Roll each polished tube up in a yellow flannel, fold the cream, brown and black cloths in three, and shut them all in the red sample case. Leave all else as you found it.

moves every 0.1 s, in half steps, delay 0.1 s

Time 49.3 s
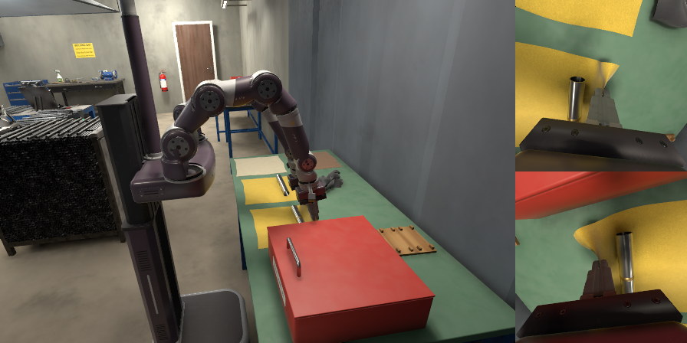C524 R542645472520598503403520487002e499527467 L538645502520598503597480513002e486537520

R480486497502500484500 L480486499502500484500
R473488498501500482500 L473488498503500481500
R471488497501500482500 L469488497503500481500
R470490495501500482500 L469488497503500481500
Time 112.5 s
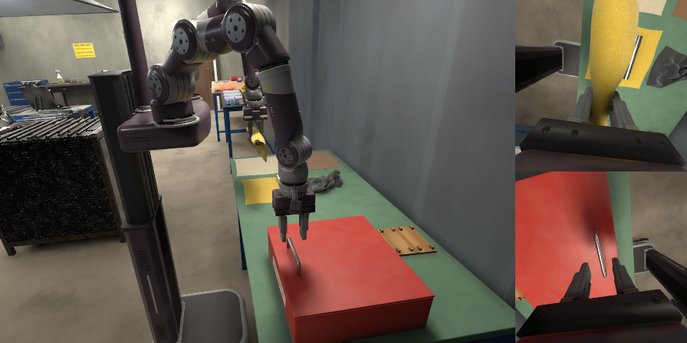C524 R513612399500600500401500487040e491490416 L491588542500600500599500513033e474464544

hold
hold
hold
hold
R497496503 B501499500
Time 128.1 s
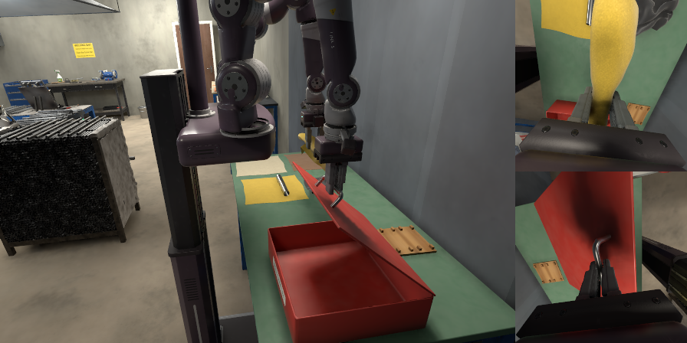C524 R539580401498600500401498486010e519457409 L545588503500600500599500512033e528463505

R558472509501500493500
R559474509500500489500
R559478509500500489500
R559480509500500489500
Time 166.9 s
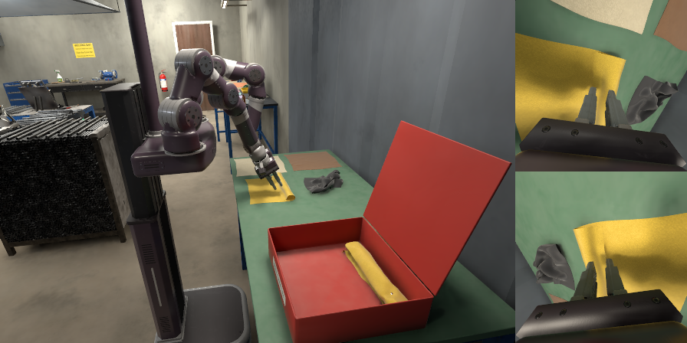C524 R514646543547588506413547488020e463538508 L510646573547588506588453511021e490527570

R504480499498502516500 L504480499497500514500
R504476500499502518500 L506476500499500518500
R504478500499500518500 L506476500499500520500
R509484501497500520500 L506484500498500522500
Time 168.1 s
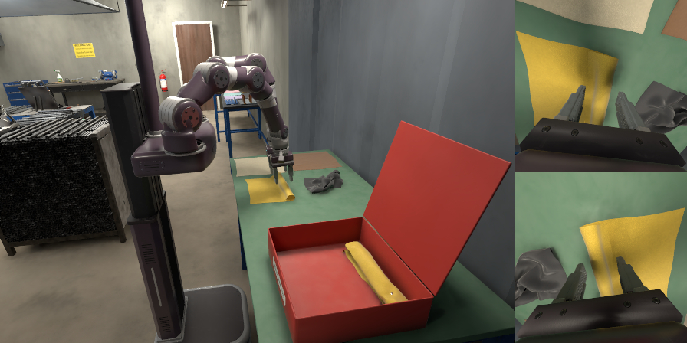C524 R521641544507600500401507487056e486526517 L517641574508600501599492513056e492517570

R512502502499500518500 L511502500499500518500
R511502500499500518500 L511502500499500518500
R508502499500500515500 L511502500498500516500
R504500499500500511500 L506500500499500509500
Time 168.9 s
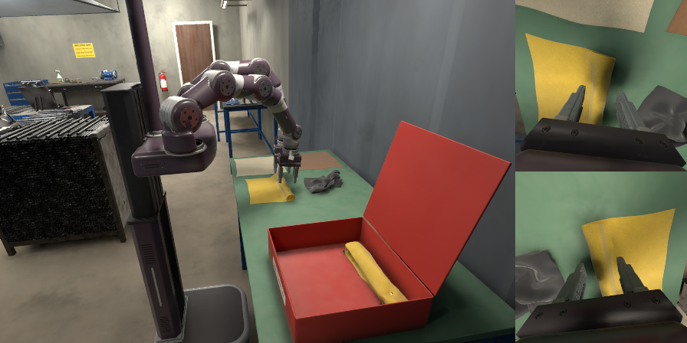C524 R524642544491600499401491487056e493534515 L520642575492600499599509513056e495522570

hold
R497508499501500502503 L497508499500500504503
R497518497500500504500 L497516497499500507500
R497522497499500507500 L495522498499500507500
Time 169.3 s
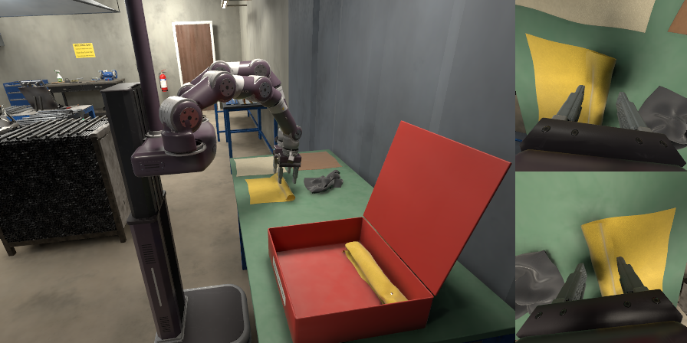C524 R524643544490599499401490487059e493534515 L520643575489599499599511513059e496523570

R496522500499500509500 L496522500499500507500
R496522500499500509500 L497520499500500506500
R497520497500500506500 L497520497500500506500
R495522498500500504500 L495520498500500504500
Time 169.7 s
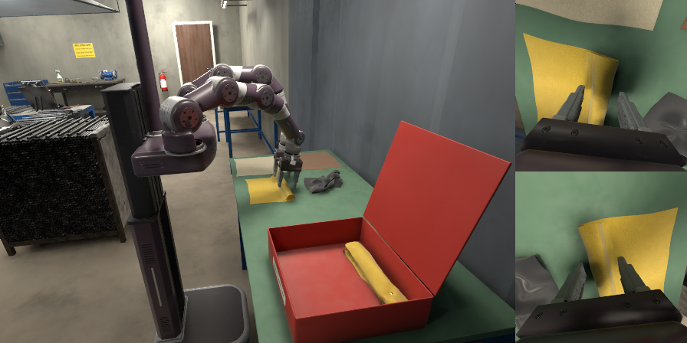C524 R523648544484599497402483487059e494541515 L519648575484599498598516513059e497529571

R495522498 L493522499500500504500
R495522498501500502500 L493522499
R495520498 L495520498
R497512497 L497512497500500500500
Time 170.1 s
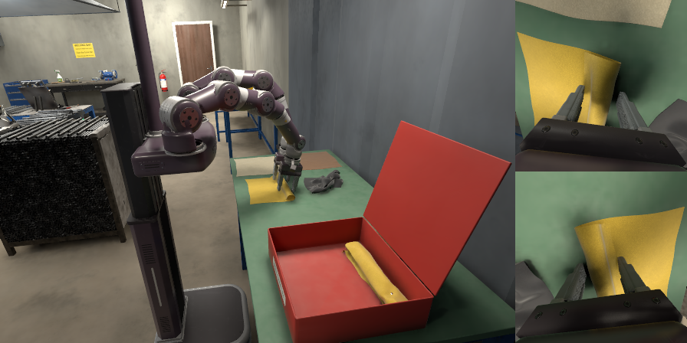C524 R523653544481598497403481487059e495547515 L518653575481598497597519513059e498534571

R497504497 L499504498
hold
hold
R497500499501500502460 L499500498500500500460
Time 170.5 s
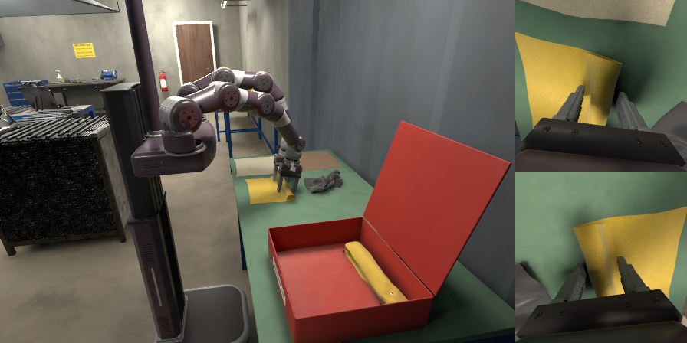C524 R522654544482598498403481487059e495549515 L518654574482598497597519513059e499536571

R497500499501500502460 L497500499500500500460
R499500498500500500460 L497498499501500502460
R499500496500500500490 L499500498500500500490
R499500496500500500490 L499502498500500500490
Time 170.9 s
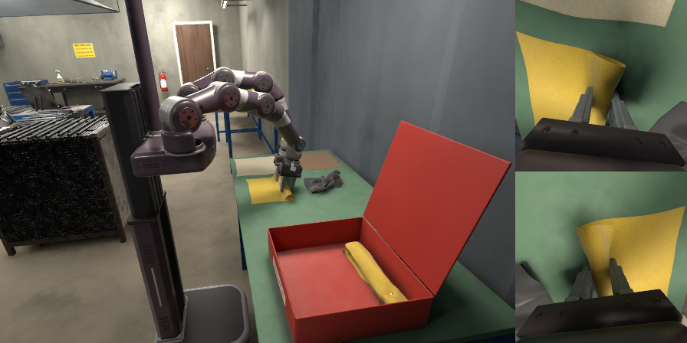C524 R522654544481598498403481487031e495549515 L518654574481598497597519513031e499536571

R499500498500498500490 L497500499500500500490
hold
hold
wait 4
R499496496501500491500 L499496498501500493500
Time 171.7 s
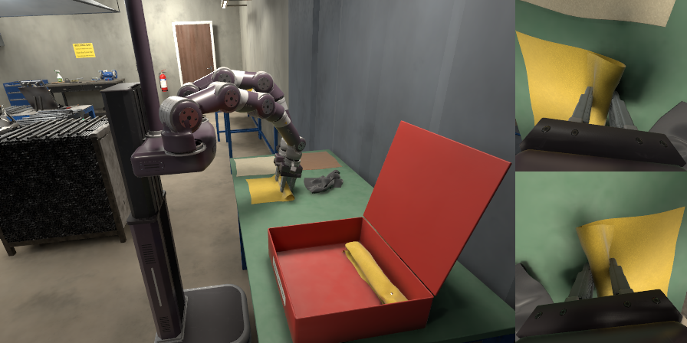C524 R523654544481598498403481487031e495549515 L518654574481598497597519513031e499536571

R499490496500500485500 L499490498503500486500
R497488497501500480500 L495488498503500481500
R492488497503500480500 L493488499503500481500
R492488497503500481500 L492490497503500481500
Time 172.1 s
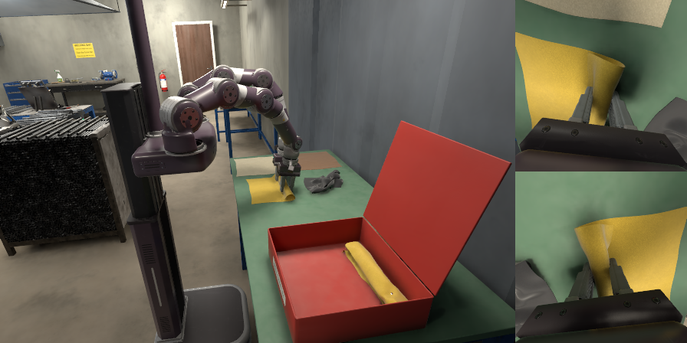C524 R523653544489599498401489487031e493544516 L518653574490599498599510513031e497532571

R494490496501500482500 L495490498501500482500
R496492495501498482500 L495490498501500482500
R494490496501498482500 L495490498504500483500
R493490494501500482500 L493490499504500483500
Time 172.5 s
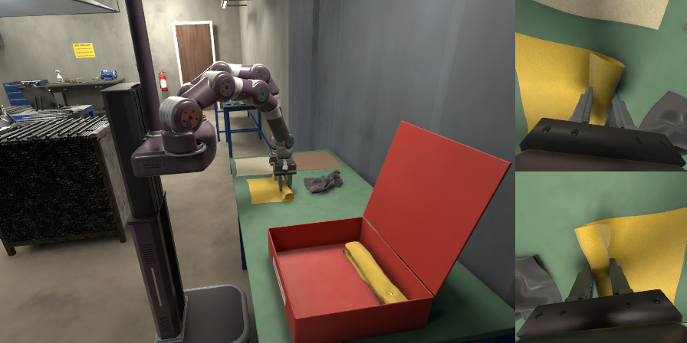C524 R522652544503600501401503487031e490537517 L517651574503600500599497513031e495528571

R491490495501500482500 L493490499504502483500
R493492494501500482500 L491492499501500482500
R494492496501500482500 L493492499501500482500
R492494497501498482500 L491494499502500484500
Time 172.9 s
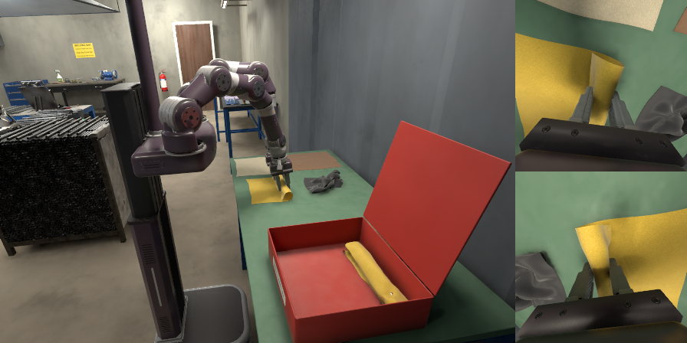C524 R520650544515599502402515487031e486533518 L516650574516599502598484513031e494525570

R492494497501500482500 L491494499504500483500
R490494496501500482500 L490492497504500483500
R491494495501500482500 L490492497502500484500
R491494495501500482500 L492492497501500482500
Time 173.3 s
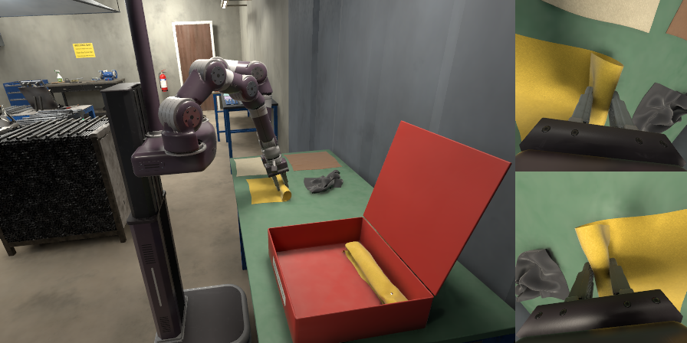C524 R519649544527596504405528488031e479534516 L515649574528596504595472513031e492525570

R492494497501500482500 L493492499501500482500
R492494497501500482500 L493492499503500481500
R491494495501498482500 L493494499504500483500
R491496495501498482500 L490494497502500484500
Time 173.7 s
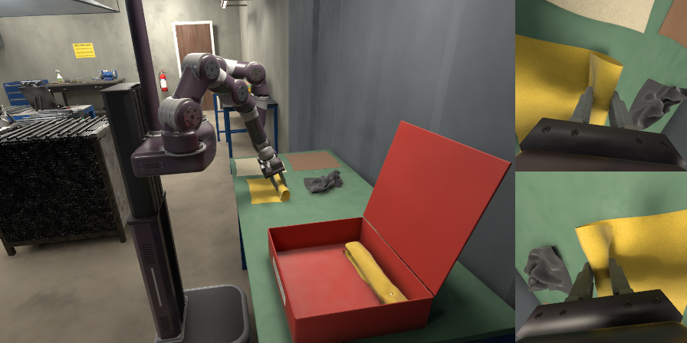C524 R517648544539592505409539489031e471537512 L513648574540592505591460512031e491526570

R491496495501500482500e472514490 L490496497502500484500
R491498495500500483500 L493496499501500482500
R490498496500500483500 L491498499501500482500
R491498495500500483500 L490498497501500482500
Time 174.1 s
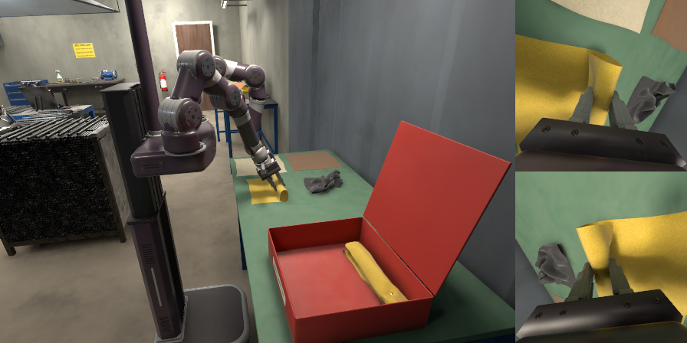C524 R516647543550586507414550489031e464540508 L512647573550586506586449511031e490529570

R491498495501498482500e478516494 L490496497502498484500
R491498495501498482500e484510504 L490496497504500483500
R490498496501500482500e487506510 L490496497504500483500
R490502496 L488500498502500488500
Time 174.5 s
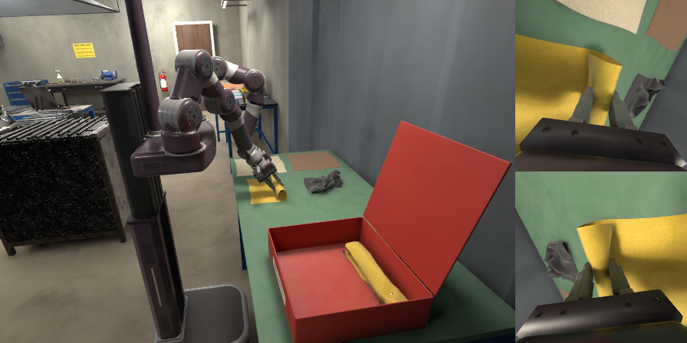C524 R514647543560580508421561490031e460543507 L510647573560580508579440510031e489534570

R488508496500500494500 L486506497500500494500
R485510495 L486508497
R485508495499500498500e496504510 L486508497501500497500
R487506494e501500513 L486506497
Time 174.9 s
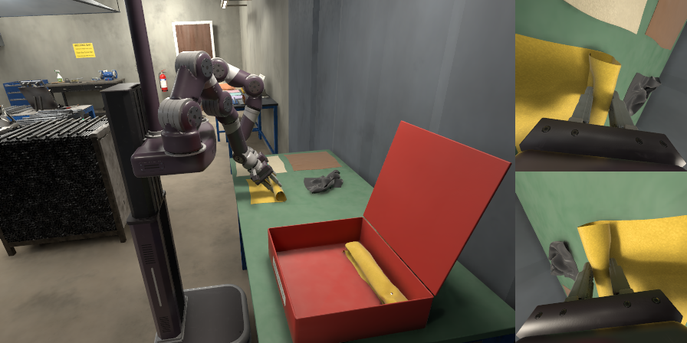C524 R512649543565576509425565490031e457545508 L508648573564576508575435510031e489539571

R487508494e502500510 L486506497501498502500
R488506496499500503500e501498508 L487506499
R488506496e501498508 L488506498501500502500
L493502499
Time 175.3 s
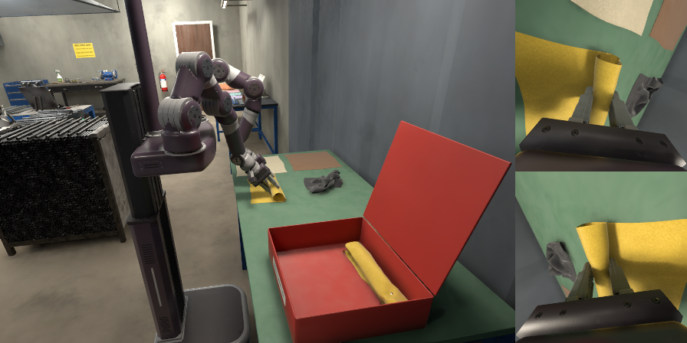C524 R510650543564576509425565490031e457545510 L505650573564576509576435510031e489541570

hold
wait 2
R499498496
hold
R506498498499500503500 L504498500501500502500
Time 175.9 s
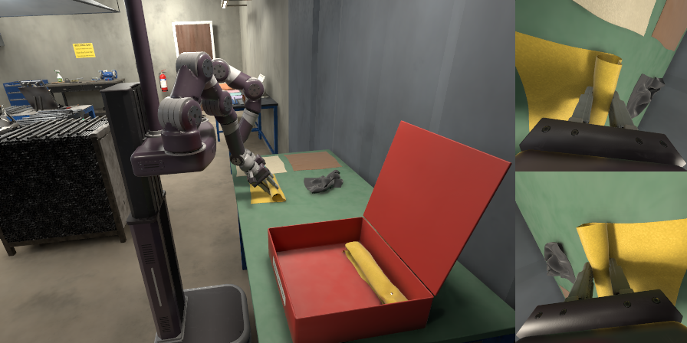C524 R509651543564576509424565490031e457545511 L505651573564576508576436510031e488541571

R510498498 L511498500
R513500499499500503500e516496509 L513498501500500504500
R513500499499500503500e518494512 L513498501
R513498499500500504500 L513498501501500502500
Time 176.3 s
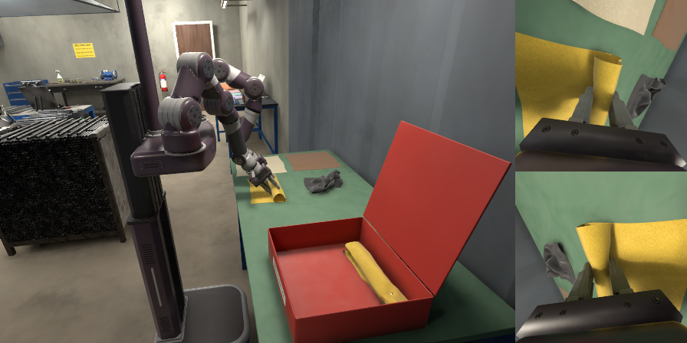C524 R511651543563577508423563490031e459544511 L507651573563578508577437510031e489540571

R513498499 L513498501501500504500
R513498499498500505500 L513498499500500506500
R510500498499500509500 L511498500499500509500
R511500500499498509500 L511500500499500509500
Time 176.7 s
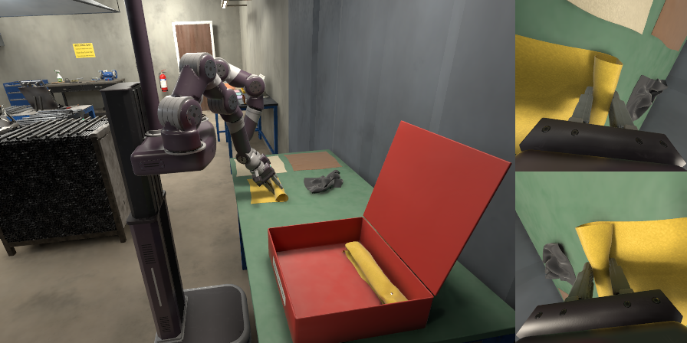C524 R514651543560579508421561490031e462544512 L510651573560580508579439510031e490538570

R511500500497498510500 L512500502499500509500
R511500500497500510500 L511500500499500509500
R511500500497500510500 L511498500499500509500
R511500500499500509500 L511498500500500511500
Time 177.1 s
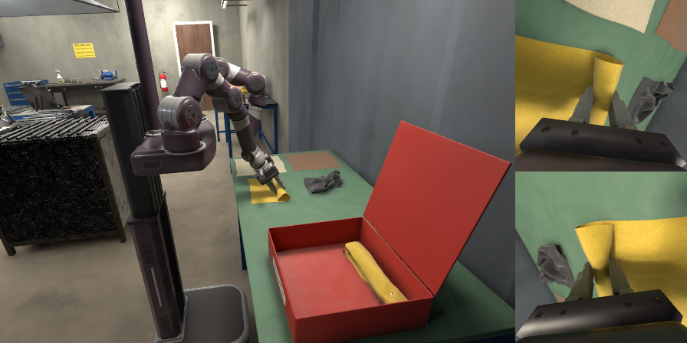C524 R517652544554584507417555489031e466542513 L512652574555583507583445511031e491536571

R509498501499500509500 L511498500501500508500
L506498500500500504500
hold
R499498498
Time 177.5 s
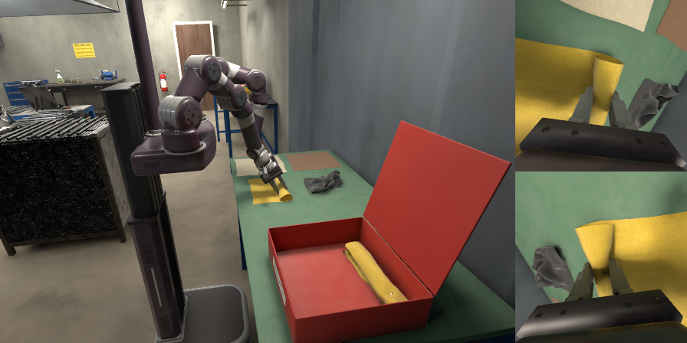C524 R519652544549587507414550489031e470541514 L515652574550587506586450512031e491533570

hold
R497498497500498500510 L497496499502500499510
R497498497499500503500 L497496497501500502500
R497498497499500503500 L497496497500500504500
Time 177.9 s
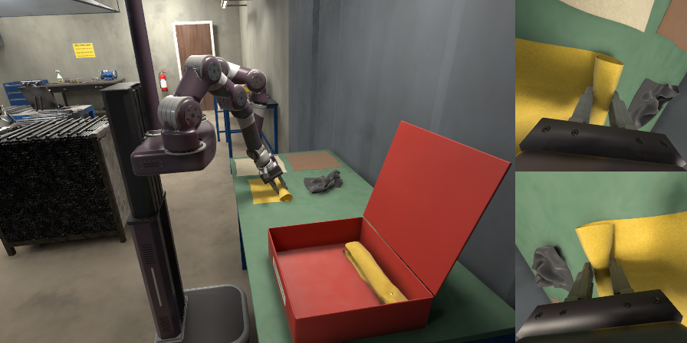C524 R519652544549587507414550489042e470541514 L515652574550587506586450511034e491533571

hold
hold
hold
hold
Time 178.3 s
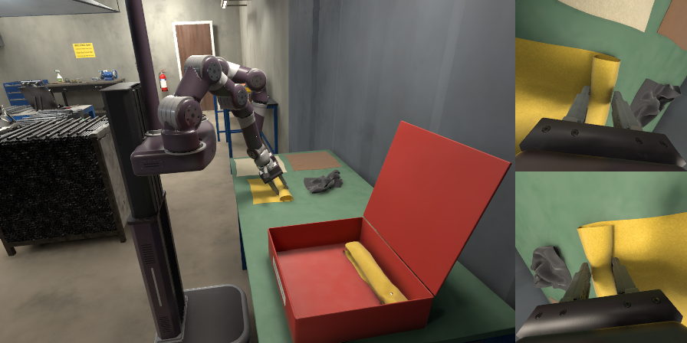C524 R519652544548587506413549488041e471540515 L515652574548588506587452512041e491532570

hold
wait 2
R497498497
hold
hold
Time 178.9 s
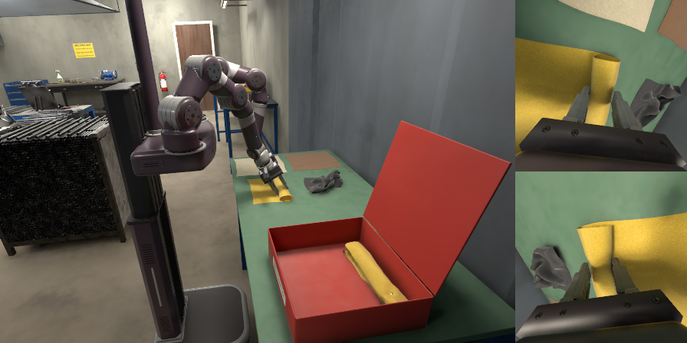C524 R518652544548587506413549488041e471540514 L514652574548588506587452512041e491532570

R497496499501500502500
R493490499500500504500 L493490499500500504500
R488482496499500509500 L488482496499500509500
R486476497498500512500 L483476496500500511500
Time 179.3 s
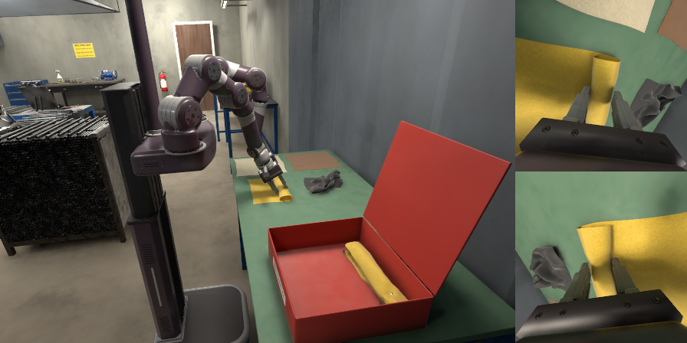C524 R518651544546588506412547488041e471539515 L514651574546589506588453512041e491532570

R486476497499500513500 L486476497499500513500
R490482497498500516500 L492482497498500516500
R497486499497500519500 L497486499499500518500
R502488499497500519500 L502488499499500518500
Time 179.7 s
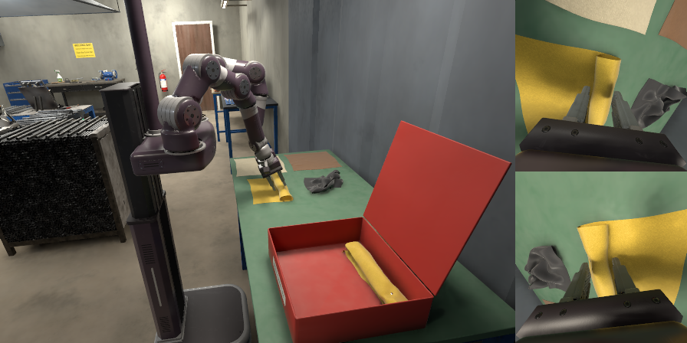C524 R515647543537593505408537487041e474532516 L511647573537593505592463512041e490525570

R502486499497500519500 L502486499497500519500
R499486498497500519500 L501486497497500520500
R501486497497502519500 L499486498497500520500
R506490498499502518500 L502492499499500518500
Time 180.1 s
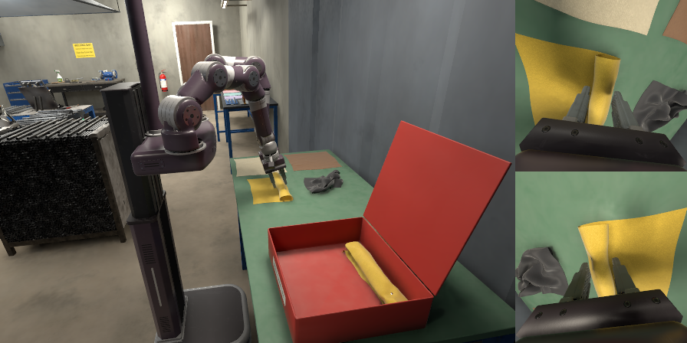C524 R516644543524597502404524487041e482525521 L512644574524597503596476513041e491520570

R506496500499500518500 L504496500499500518500
R508498499499500518500 L506500500499500520500
R505498502499500520500 L506498500497500520500
R505498502499500520500 L506498498497500519500
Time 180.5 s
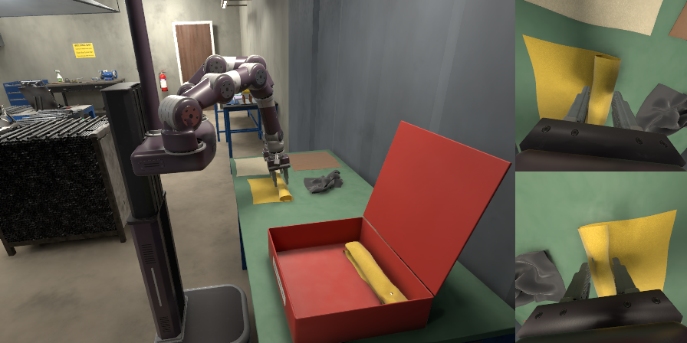C524 R518644543511599500401511487041e489524522 L513644574510599501599490513041e492519570

R503498503499498518500 L506498498498500516500
R503496501501498513500 L504498499500500511500
R500496500
hold
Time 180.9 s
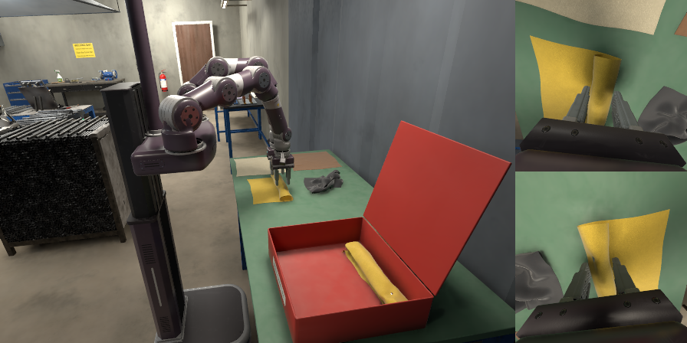C524 R519644544500600500401500486041e492527520 L515644574500600500599500513041e493520570

hold
hold
hold
R506502500500500500465 L504500500500500500465
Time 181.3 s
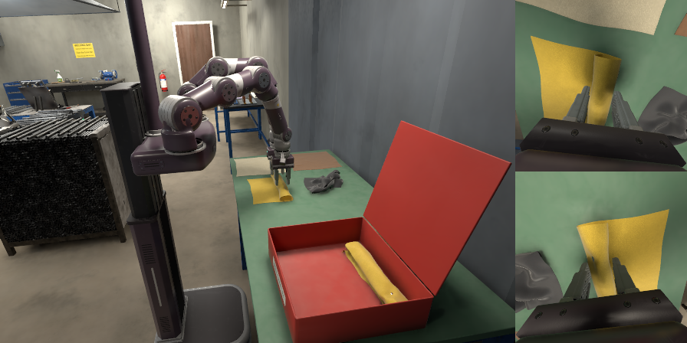C524 R518644544500600500401500486041e492527520 L514644574500600500599500513041e493520570

R511506500 L511504500
R513506499 L515506500
R515504500 L515506500
R515506500 L515506500
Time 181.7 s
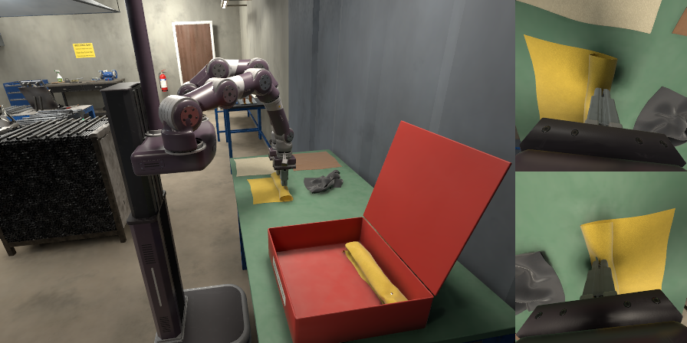C524 R521645544499600500401499486002e493529519 L517645574500600500599500513002e494522570

R513506499 L513506499
R508508499 L508508499
R502512499 L502510499
R500512500 L499512498
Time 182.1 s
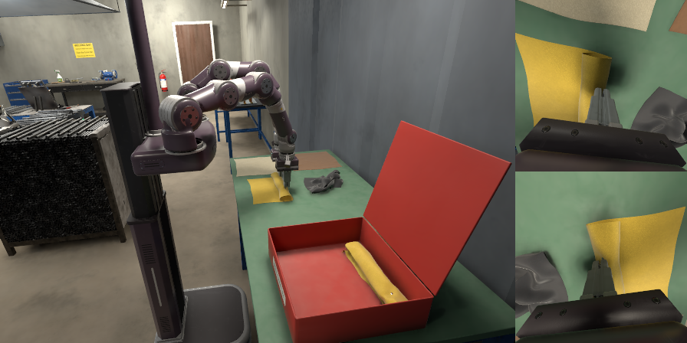C524 R523647544499600500401499486002e494532519 L520647575500600500599500513002e495524570

R497510499 L499510498
R492506497 L495506498
R488502496 L488500496
R483502494 L483496496
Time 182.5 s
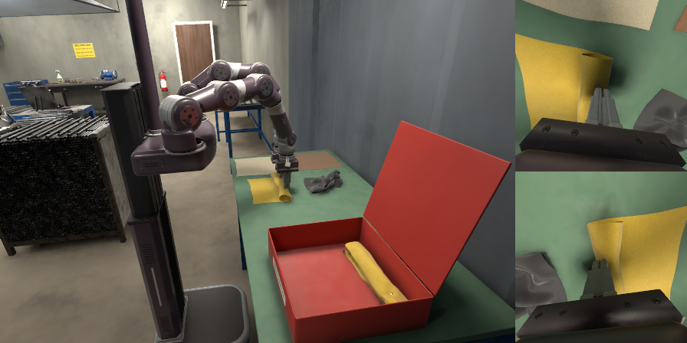C524 R523649544500600500401500486002e494533519 L519649575500600500599500513002e496527570

R481502495 L483498496
R481502495 L481498497
R478502494 L481498497
R478502494 L479498496
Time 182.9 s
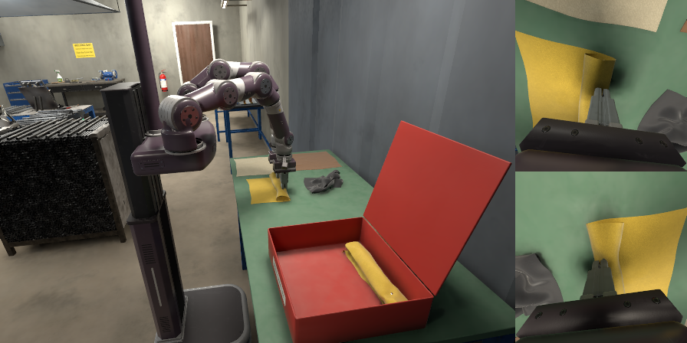C524 R520649544500600500401500486002e493532520 L516649574500600500599500513002e495525570

R476502494 L479500496
R475504493 L479500496
R475504493 L477502496
R478504494 L480502497
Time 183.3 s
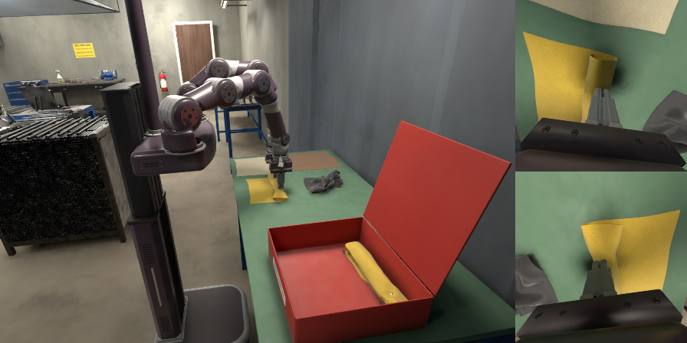C524 R516648543500600500401500486003e492530521 L512648573500600500599500513002e494524570

R481504495 L481502497
R483504494 L483502496500500500497
R483504494 L483502496
R483504494 L484502498500500500506
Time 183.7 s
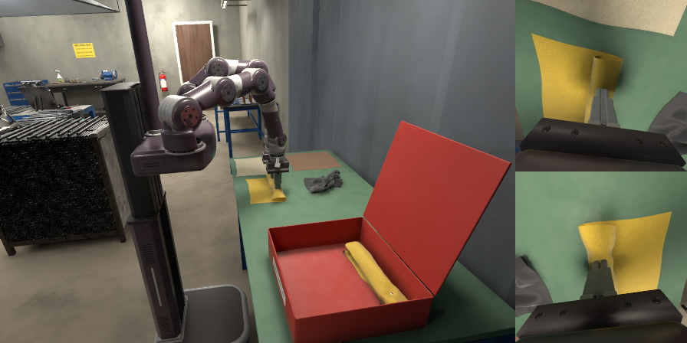C524 R513648543500600500401500486002e490529521 L508648573500600500599500513000e493523570

R483506494 L484504498
R483506496 L486504497
R484508493 L486506497
R485508495 L487508499
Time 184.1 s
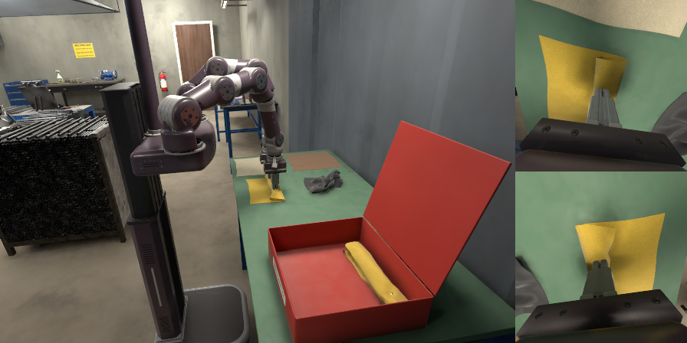C524 R510648543500600500401500486002e489528522 L506648573500600500599500513002e493523570

R485510495 L488508498
L490508497
hold
hold
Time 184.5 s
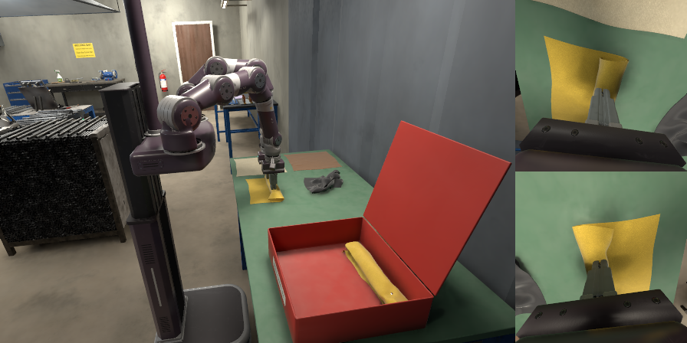C524 R508648542500600500401500486002e489527523 L504648572501600500599499513002e493523570

L500508500
R499506496 L500506500
R499494496 L502492499
R503478497 L504476500
R513470501 L515470500
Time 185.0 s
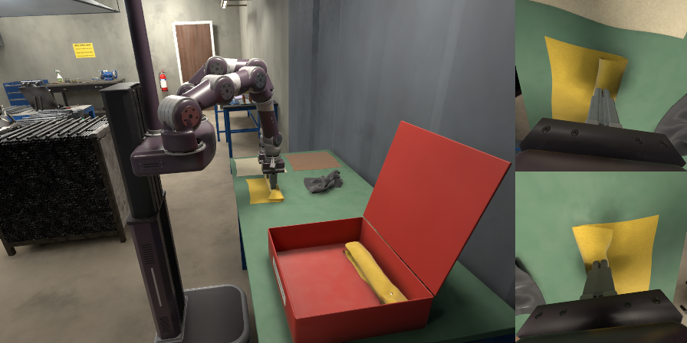C524 R508648542499600500401499486002e489527523 L504647573500600500599500513002e492522570

R520474503 L522474500
R526488500 L529488502
R529498502 L529498503
R520502501 L520502501
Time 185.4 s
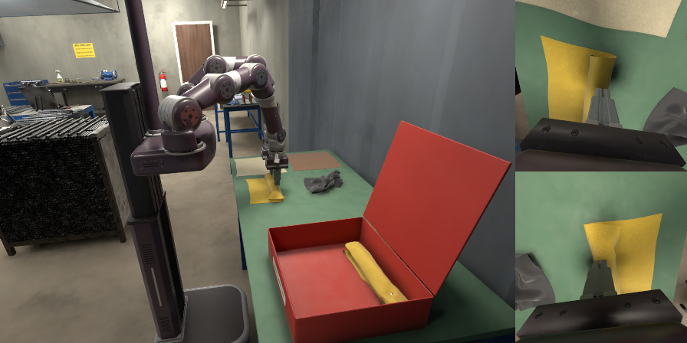C524 R513644543499600500401499486002e490524521 L509644573500600500599500513002e492519570

L506500500
R497498499
hold
hold
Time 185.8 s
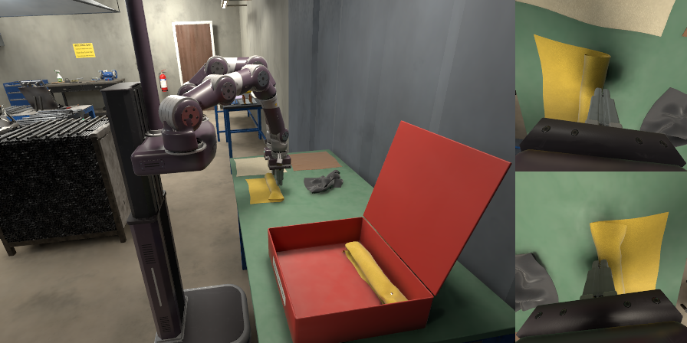C524 R515644543499600500401499486002e491525520 L511644574500600500599500513002e493519570

hold
R497504497 L497502497
R492508497 L492506497
R490508496 L490508497
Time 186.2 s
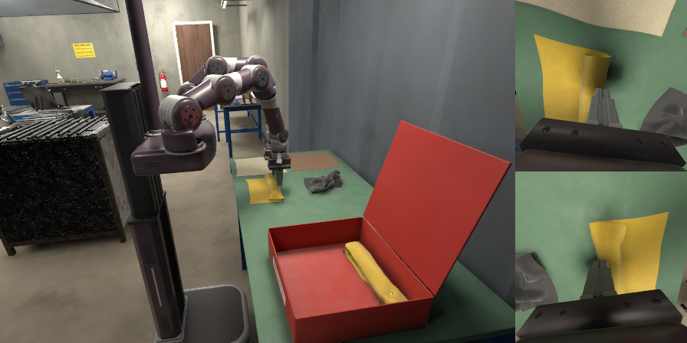C524 R515645543499600500401499486002e491526520 L511644573500600500599500513002e493520570

R490508497 L490510497
R493510499 L493510499
R497512499 L497512497
R499512498 L499512498
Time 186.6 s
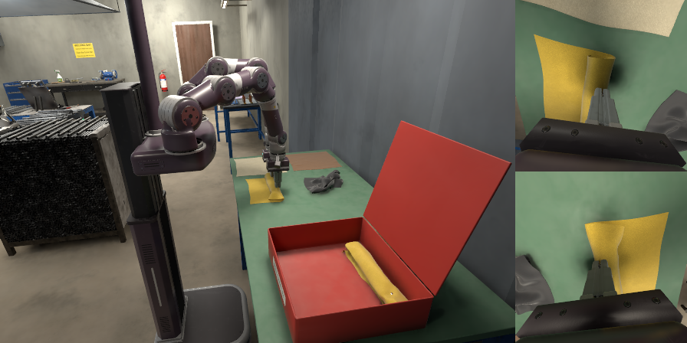C524 R513647543499600500401499486002e490527521 L509647573500600500599500513002e493522570

R499512498 L499510498
R495506498 L495506498
R490502496 L490500497
R485502495 L486500497
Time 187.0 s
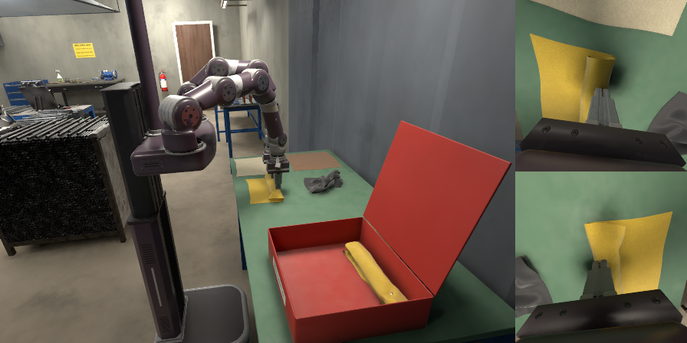C524 R513649543500600500401500486002e491529521 L509648573500600500599500513002e493524570

R485502495 L485500495
R483502496 L483500496
R481502495 L481502497
R481502495 L480502497
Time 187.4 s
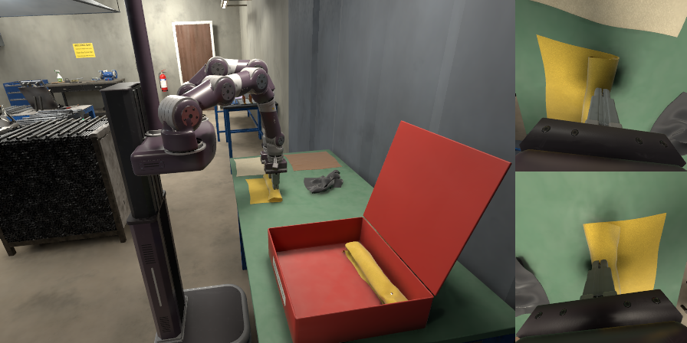C524 R510648543500600500401500486002e490528522 L506648573500600500599500513002e493523570

R481502495 L479502496
R481502495 L481502497
R481502495 L481502497
R481502495e496500501 L481502497e507500501
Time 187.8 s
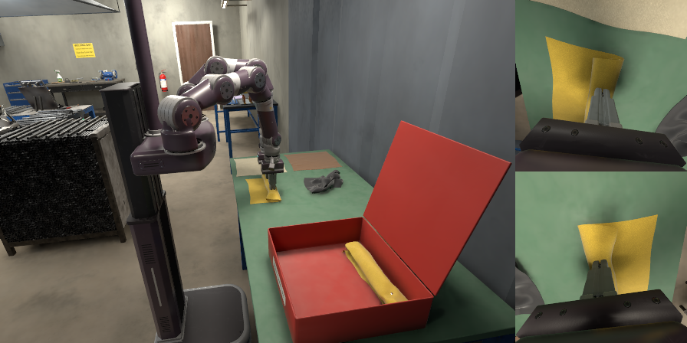C524 R507648542500600500401500486002e488527523 L503648572500600500599500513002e492522570

R481502495e496500501 L481500495e510500503
R481502495 L481500495
R480500493 L479500496
R480502493 L479500496
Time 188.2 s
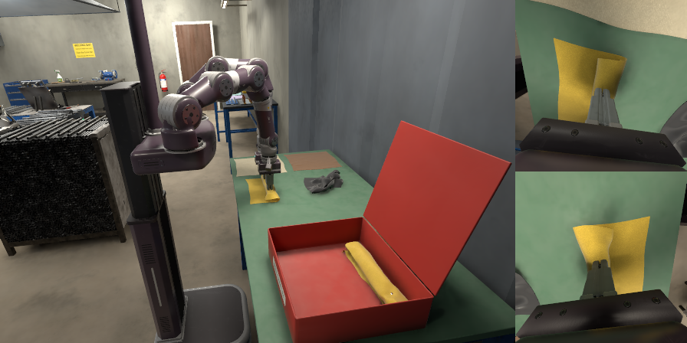C524 R503649542500600500401500486003e487526524 L499648572500600500599500513002e493522570

R481502495 L480500497
R481502495 L481502497
R485502495 L486502497
R488502496 L488500496
